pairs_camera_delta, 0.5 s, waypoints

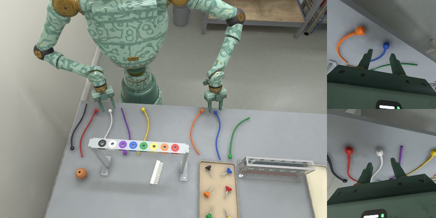R -309 -5 1232, 17 81 56, 94 -31 16, 52. L 291 1 1228, 12 83 55, 96 -23 13, 50. Base. Camera 1109, 0 -51 -86

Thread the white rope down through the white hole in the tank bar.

R: position x=+6 y=+36 z=+21 grip=-15 | L: position x=+10 y=+12 z=+28 rotation rx=+0.1 ry=-3.1 rz=-5.1 grip=-14 | base forward=+0 left=+0 turn_left=+0.0
